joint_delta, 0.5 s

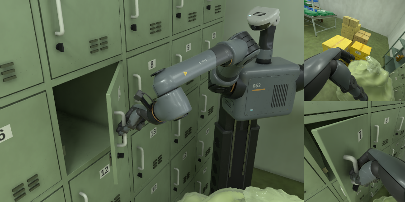R joints 130 31 127 76 -14 77 -30, 374 -663 1287, -10 -69 -72, -99 14 1, 0, tips 15 41 122, 24 48 123, 6 58 124, -13 42 56. L joints 62 69 -17 109 -78 77 -111, 459 53 1384, -17 -72 -67, -99 10 14, 96, tips 17 13 122, 29 -106 123, 6 -107 125, -18 -107 121. Torso joints 736. Camera 1158 -729 1731, -89 18 -41, 21 98 -2

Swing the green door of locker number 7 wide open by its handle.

R642341558719499518543500t509537478i498483491m500479487r500501500 L497504506504502500502500
